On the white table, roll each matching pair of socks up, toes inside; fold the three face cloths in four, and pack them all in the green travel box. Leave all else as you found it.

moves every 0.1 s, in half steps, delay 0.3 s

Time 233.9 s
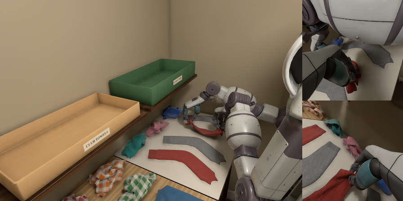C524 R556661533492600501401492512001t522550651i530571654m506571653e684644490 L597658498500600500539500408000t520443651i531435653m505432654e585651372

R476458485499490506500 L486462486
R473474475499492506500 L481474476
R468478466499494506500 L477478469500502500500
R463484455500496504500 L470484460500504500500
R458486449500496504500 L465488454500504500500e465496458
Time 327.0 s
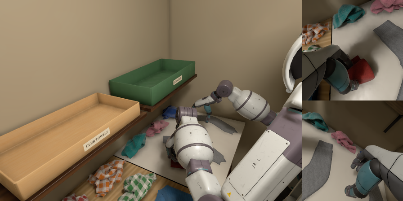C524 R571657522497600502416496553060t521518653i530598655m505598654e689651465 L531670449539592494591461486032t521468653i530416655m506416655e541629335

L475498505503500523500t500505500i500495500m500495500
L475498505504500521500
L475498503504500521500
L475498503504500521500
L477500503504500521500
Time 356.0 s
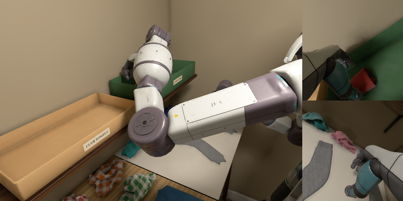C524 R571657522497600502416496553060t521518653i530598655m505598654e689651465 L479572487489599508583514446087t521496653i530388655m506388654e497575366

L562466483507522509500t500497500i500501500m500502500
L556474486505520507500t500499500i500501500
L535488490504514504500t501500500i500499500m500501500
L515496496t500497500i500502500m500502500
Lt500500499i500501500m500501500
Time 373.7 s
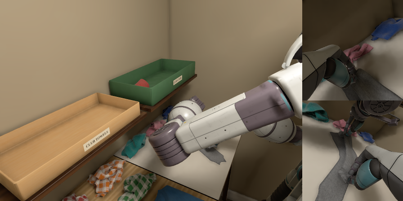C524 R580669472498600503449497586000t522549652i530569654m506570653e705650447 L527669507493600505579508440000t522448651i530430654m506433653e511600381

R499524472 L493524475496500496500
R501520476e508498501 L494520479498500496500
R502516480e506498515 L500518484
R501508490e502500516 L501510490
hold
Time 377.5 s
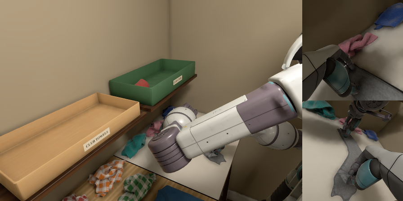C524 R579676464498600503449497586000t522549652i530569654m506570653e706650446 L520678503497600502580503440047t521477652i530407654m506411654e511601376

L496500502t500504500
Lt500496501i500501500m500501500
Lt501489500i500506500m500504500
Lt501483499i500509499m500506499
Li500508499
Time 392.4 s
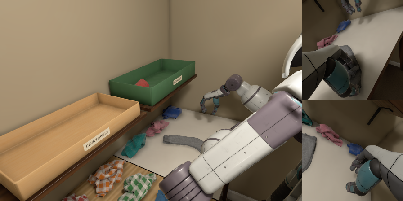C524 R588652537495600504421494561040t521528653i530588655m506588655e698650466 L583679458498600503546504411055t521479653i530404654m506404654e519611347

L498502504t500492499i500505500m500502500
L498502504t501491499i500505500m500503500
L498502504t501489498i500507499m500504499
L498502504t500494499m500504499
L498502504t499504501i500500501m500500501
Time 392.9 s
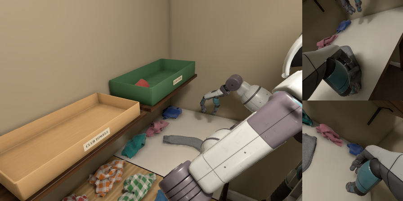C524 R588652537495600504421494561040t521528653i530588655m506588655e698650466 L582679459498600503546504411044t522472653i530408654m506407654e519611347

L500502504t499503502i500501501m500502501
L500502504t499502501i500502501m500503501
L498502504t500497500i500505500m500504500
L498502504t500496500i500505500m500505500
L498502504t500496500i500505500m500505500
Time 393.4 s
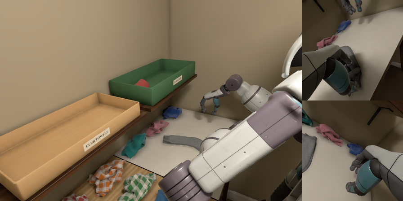C524 R588652537495600504421494561040t521528653i530588655m506588655e698650466 L582679460498600503546504411039t521471653i530413655m506411654e519611348

L500502504t500496500i500504500m500504500
Lt500496500i500505500m500504500
L500502502t500496500m500504500
L498502504t500496500i500505500m500504500
Lt500497500m500504500
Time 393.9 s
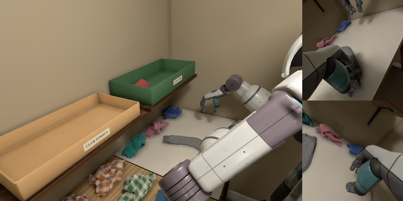C524 R588652537495600504421494561040t521528653i530588655m506588655e698650466 L581679461498600503546504411027t521465653i530419655m506417654e519611349

L498504504t500496500i500505500m500504500
Lm500504500
L500502504t500496500i500505500m500505500
L500502504t500499500i500501500m500501500
Lt500496499i500504499m500501500
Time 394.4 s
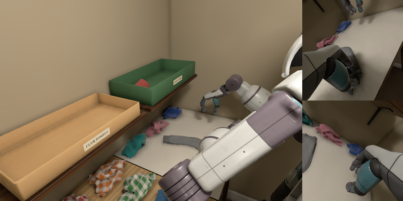C524 R588652537495600504421494561040t521528653i530588655m506588655e698650466 L581679462498600503546504411016t522460653i530424655m506423654e519611349

L498504504t500499500m500501500
L498502504t500495500i500506500m500504500
L498502504i500505500m500504500
Lt500495500i500505500m500504500
Lt500494499i500507499m500505500
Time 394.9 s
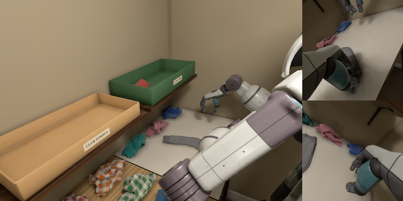C524 R588652537495600504421494561040t521528653i530588655m506588655e698650466 L580679463498600503546504411010t522458653i530428655m506427654e519611350

Lt500495499m500505500
Lt500498499i500502499m500505500
Lm500506499
Lt500497499m500507499
hold
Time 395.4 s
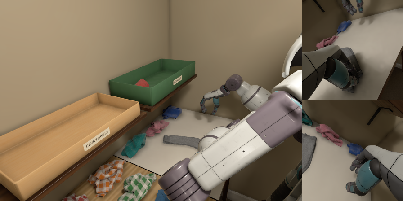C524 R588652537495600504421494561040t521528653i530588655m506588655e698650466 L580679463498600503546504411006t521457654i530432655m506431655e518611350

Lt500494498i500503499m500501499
Lt501489497i500506498m500502498
L500500502498500498500t501485496i500508497m500503497
L500492504494500497500t501484496i500510497m501505498
L497484508491500495500
L495478511487500492500i499509497
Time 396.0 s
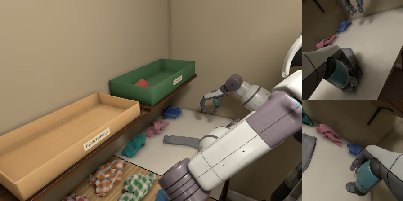C524 R588652537495600504421494561040t521528653i530588655m506588655e698650466 L580679463498600503546503411004t521457654i530432655m505434655e518611350

L492476515483500490500
L492478517481500490500t501484495i499509497
L492480519481500490500
L489482521479500489500
L487484523479500489500e484478548
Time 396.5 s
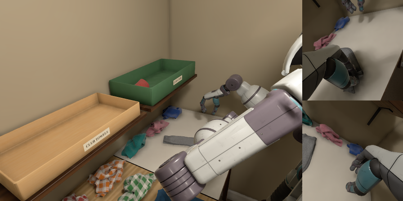C524 R588651537495600504421494561040t521528653i530588655m506588655e698650466 L579674466505599491546490412004t521457654i530432655m506433655e515608357

L487490525479500489500e486478551
L487496525479500489500
L487498527479500489500
L487498527479500489500
L485498528479500489500
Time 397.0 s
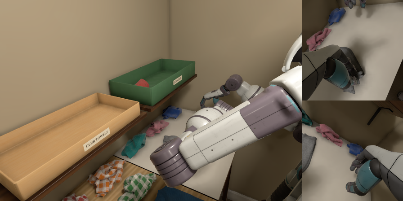C524 R588652537495600504421494561040t521528653i530588655m506588655e698650466 L577670470514596474544470415004t521457654i530433655m506434655e512604368

L485500526479500489500
L485502526481500488500
L485504526481500490500
L487510525481500490500
L487514525479498489500
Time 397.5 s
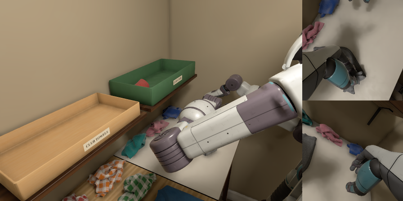C524 R588652537495600504421494561040t521528653i530588655m506588655e698650466 L573670476522588457541452422003t521457654i530433655m506434655e512601380

L487518525479498489500
L487518523483500492500
L492516517487500492500
L495510509
hold
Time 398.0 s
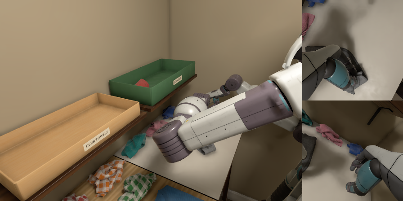C524 R588652537495600504421494561040t521528653i530588655m506588655e698650466 L571673482530576443536436432003t521457654i530433655m506434655e515602390

hold
hold
hold
L498500500502500502500
L498502502506502503500t501488497i500505498m500503498
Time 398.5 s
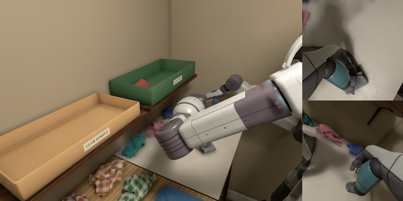C524 R588652537495600504421494561040t521528653i530588655m506588655e698650466 L570674483532574441535433434003t521457654i530433655m506434655e516602392

L498502502509502505500t501496498i500498499m500496499
L498502502513500508500t500496499m499497499e493494487
L500500504515500510500t500500499i500495500m500494500
L497500506517500510500t500499500m500497500
L499502506519500508500t500503500i500494500m500494500
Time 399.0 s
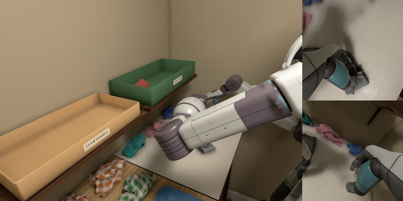C524 R588652537495600504421494561040t521528653i530588655m506588655e698650466 L570675483529578445537438431005t521456653i530430654m506430654e516602390

L497502506519500510500t500502500i500498500m500498500
L497498508521500511500t500505500i500496500m500496500
L497500508523500511500t500502500i499500500m500499500
L495502507525500513500t500504500i500497500m500497500
L495502507526500515500t500501500i500499500m500499500
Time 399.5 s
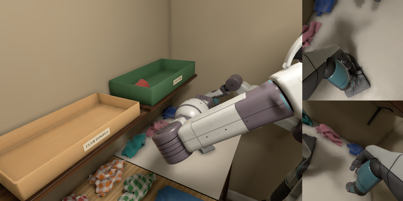C524 R588652537495600504421494561040t521528653i530588655m506588655e698650465 L568675486521588458541453422013t521458653i530425655m506425655e514602385

L495500509528500515500t500504500i500496500m500496500
L495500511529500513500t500501500i500499500m500499500e500508470
L495502509529500513500t500504500i500496500m500496500
L495502511528500515500t501501500i500499500m500499500
L495502511528500515500t501504500i500496500m500496500
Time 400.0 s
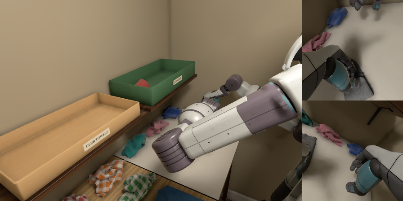C524 R588652537495600504421494561040t521528653i530588655m506588655e698650465 L567675489510597480545477414021t521463653i530421655m506421655e514604378

L492502513528500515500t501501500i500499500m500499500
L495504509525500513500t500504500i500496500m500496500
L497502508517500508500t500508500i500494500m500494500
L498502504509500505500t500511499i500492500m500492500
Lt500510499
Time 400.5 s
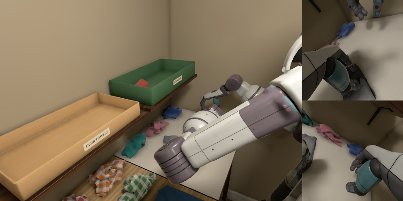C524 R588652537495600504421494561040t521528653i530588655m506588655e698650466 L565676493498600503547504412028t521466653i530418655m506418655e516608370

L500504500t500508499
hold
Lt500502500
hold
Lt501499501
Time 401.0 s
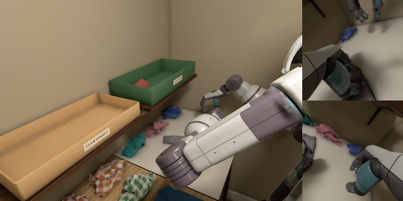C524 R588652537495600504421494561040t521528653i530588655m506588655e698650466 L564676494495600507546509412048t521478652i530410655m506410655e517610369

hold
Lt501498501
Lt500498501
L500500500i500499500m500499500
L500490500504500500500e494494499
L500480500506500503500t501500500i500498500m500498500
L500468498509500505500t500501500i500498500m500498500
L504460496513500506500t500500499i500499500m500499500
L507462489515500508500t500502500i500497500m500498500
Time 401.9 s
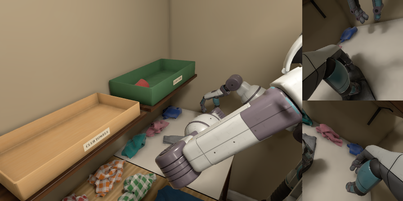C524 R588652537495600504421494561040t521528653i530588655m506588655e698650466 L564674494495599509546510412047t521476654i530409655m506409655e516609368

L513470479515500508500t500501500i500499500m500499500
L518478466515500508500t500503500i500497500m500497500e505508458
L523484456517500508500t500501500i500499500m500499500e508510453
L524490454517500510500t500504500i500497500m500497500
L524500454517500510500t500501500i500499500m500499500
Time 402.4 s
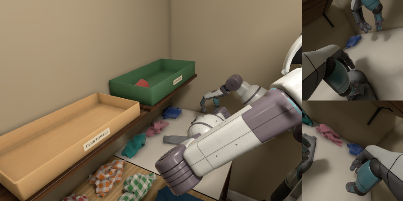C524 R588652537495600504421494561040t521528653i530588655m506588655e698650466 L566666490489597521545524414051t522478654i530406655m506406655e517610361

L523506456517500510500t500504500i500496500m500496500
L523512458517500508500t500501500i500499500m500499500
L520514466515500508500t500503500i500497500m500497500
L515512476511500505500e516510470
L508508487e506502487
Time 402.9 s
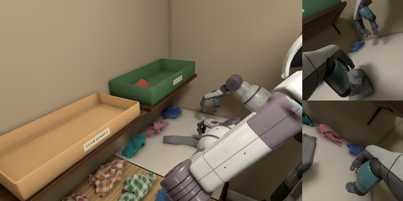C524 R588652537495600504421494561040t521528653i530588655m506588655e698650466 L572665480481592535543540419059t521481653i530403655m506402655e521614348

L500504496502500502500
hold
L500500500
hold
hold
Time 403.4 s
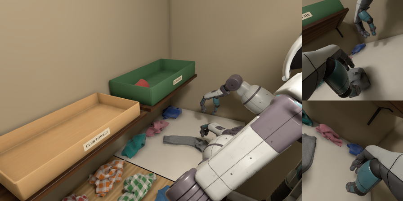C524 R588652537495600504421494561040t521528653i530588655m506588655e698650466 L573667477479589540541545421062t521483653i530401655m506401655e523616344

L495504505495500495500t500501500i500499500m500499500
L489510511487498492500
L482516516479498487500t500503500i500497500m500497500
L482520516476498485500t500501500i500499500m500499500
L484524516476498485500t500503500i500497500m500497500e479482540
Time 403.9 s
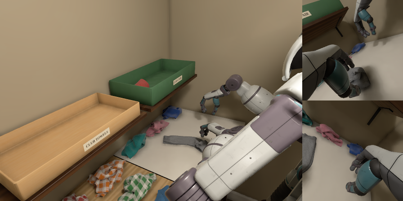C524 R588651537495600504421494561040t521528653i530588655m506588655e698650466 L572668477481591536543541420063t521483653i530401655m506400655e523615346

L491530511475498487500t500501500i500499500m500499500
L493532509477500489500t500502500
L495532505481500490500t500499500i500502500m500502500
L496520504489500493500t500496500
L498512500t500499500i500501500
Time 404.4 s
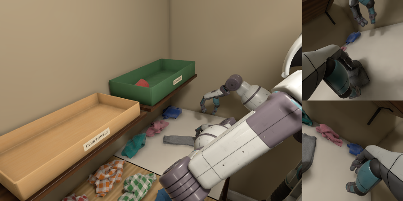C524 R588652537495600504421494561040t521528653i530588655m506588655e698650466 L570675480491598517547519414068t521486653i530398655m506398655e519612354

hold
L502502498502500502500t500497500i500503500m500502500
Lt501493499i500505499m500503499
L502502498504500502500t501494499
L500502500504500502500t501492499i500506499m500504499
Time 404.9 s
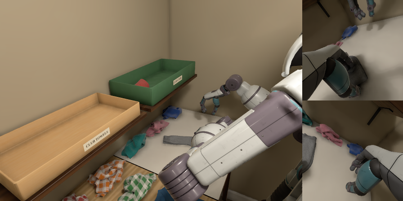C524 R588652537495600504421494561040t521528653i530588655m506588655e698650466 L569678480494599512548513413064t521484653i530400655m506400655e519612356

L500500498506500503500t500493500i500506500m500505500
L500500498506500503500t500493500
L502500498506500503500t500494500i500505500m500504500
L502500498506500503500t500495499i500505500m500505500
L500500498506500503500t500495499i500505500m500505500
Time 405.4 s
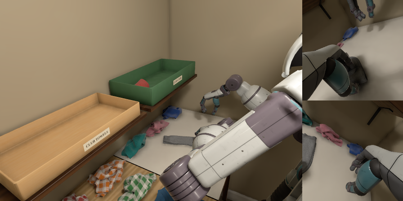C524 R588652537495600504421494561040t521528653i530588655m506588655e698650466 L570678480492598515548517414046t522473653i530408654m506406654e520613354

L500502498504500502500t500495500i500505500m500505500
L500502498504500502500t500496500i500504500m500504500
L502500498504500502500t500496500i500504500m500504500
L500500498504500502500t500496499i500504499m500504499
L500500500t500496499i500504499m500504499
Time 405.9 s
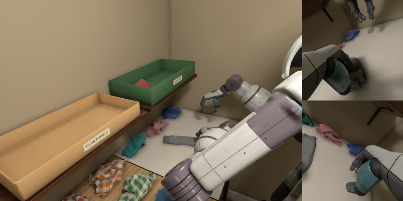C524 R588652537495600504421494561040t521528653i530588655m506588655e698650466 L570678480490598519547522415032t522466652i530415654m506412654e521614352

L500502500502500500500t500496499i500504499
Lm500502500
Lt500498500
Lt500498500i500502500m500502500
hold
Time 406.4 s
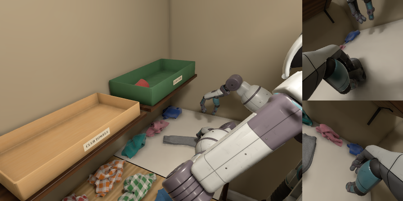C524 R588652537495600504421494561040t521528653i530588655m506588655e698650466 L570678479489597522547524415022t522461651i530420653m506418653e521615351

L500500502t500498500i500502500m500502500e495496505
Lt500498500i500502500m500502500
Li500502500
Lt500498500i500503500m500502500
Lt500498500m500502500
Lt500498500
Lt500497500i500503500m500502500
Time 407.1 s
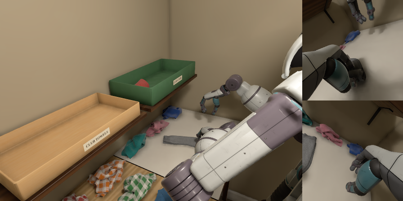C524 R588652537495600504421494561040t521528653i530588655m506588655e698650466 L570678480489597522547524415015t522458651i530423654m506421653e521614352

Lm500502500
Li500503499m500502500
Lt500497499i500503499m500503500
Lt500497499i500503499
hold
Li500503500
L498500502496498500500t500497500
L498498502492498497500m500501500
L497494506485494492500i500503499m500502499
L495492507477492487500t500496499i500504499m500503500
L495490509474490485500
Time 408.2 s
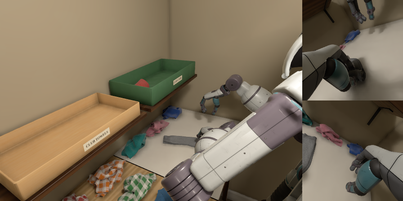C524 R588652537495600504421494561040t521528653i530588655m506588655e698650466 L570678480489598519548522415009t522455652i530426654m506425654e521614353

L495490509472490483500e486484551
L495492509472490483500t500495498e486484551
L493492511474490483500t500495499i499504499m500502499e488484547
L493494511474490483500
L491492511474490483500
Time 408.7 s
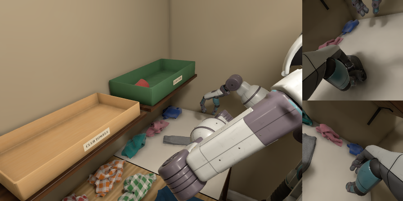C524 R588652537495600504421494561040t521528653i530588655m506588655e698650466 L569676481501600498556498417007t522455652i530428654m506427654e518611364

L491494511474490481500t501494498
L491494511476488481500
L490494513476488481500
L491496511476488481500m500502500
L489500511476490479500t501494499
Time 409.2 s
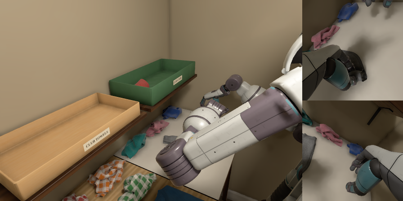C524 R588652537495600504421494561040t521528653i530588655m506588655e698650466 L568674483518596477560471426007t521455652i529428654m506427653e517609373

L489502511478490479500e502494532
L489504511478490479500e502494530
L489502511478488479500i500504499m500502499
L489502511479488477500t501493498
L489502511479488477500
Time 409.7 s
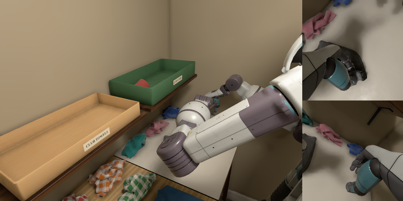C524 R588652537495600504421494561040t521528653i530588655m506588655e698650466 L566673485537585462559447440006t521455653i529428654m506428654e518608382

L491504509482490480500i500504499
L491504507486490484500
L495502505491494489500
hold
Li500504499
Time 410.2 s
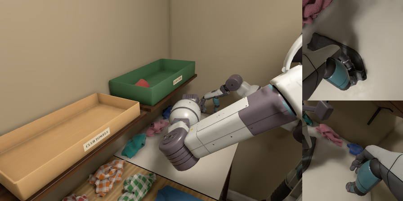C524 R588652537495600504421494561040t521528653i530588655m506588655e698650466 L565674487555569453553428456006t521455653i529429654m505428653e521609388

hold
hold
Lm500502500
Lt501494498
L500500500502500504500i500503499
L500500500505500507500t501495498
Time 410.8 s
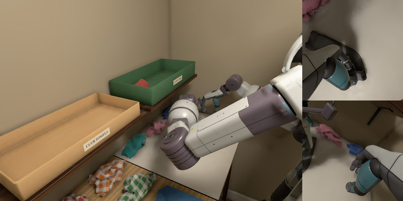C524 R588652537495600504421494561040t521528653i530588655m506588655e698650466 L564674487557567453552426457006t521455653i530429654m505428654e521609388

L500498500509502511500t501498499i500501500m501500500
L498498500511502513500t500502500i500497500m500497500
L498496504512500516500t500506501i500494501m500494501
L495496505514500516500t500504501
L495498505514502516500t500507501i500493501m500494501
L493498505514502516500t500502500i500498500m500498500
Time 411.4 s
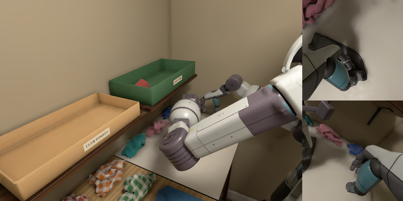C524 R588652537495600504421494561040t521528653i530588655m506588655e698650466 L564674487551574457557433453010t521457653i530427654m506427654e520609386

L493498505514500518500t500505500i500496500m500496500e491492489
L491496507516500518500t501500500i500500499m500500499
L491496509516500520500t500504500i500496500m500496500
L489496511518500520500t500501500i500499500m500499500
L486494512518500520500t500505500i500495500m500495500
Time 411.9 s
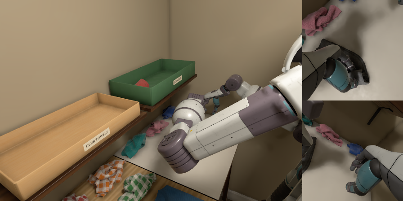C524 R588652537495600504421494561040t521528653i530588655m506588655e698650466 L562673489539586466566448445023t521464653i530421655m506420655e518608383

L482494514519500522500t500501500i500499500m500499500
L482494516519500522500t500504500i500495500m500495500
L482496514519500522500t500506500i500494500m500494500
L484498514519500522500e497500494
L484500512519500522500
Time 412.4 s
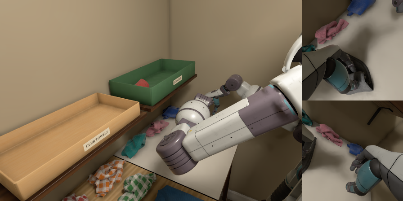C524 R588652537495600504421494561040t521528653i530588655m506588655e698650465 L557672493523595481573470438030t521467653i530417654m505417655e518608380

L486500512519500522500
L486500512519500522500
L489502511519500522500
L491504507518500520500
L493504505514500518500e505504495
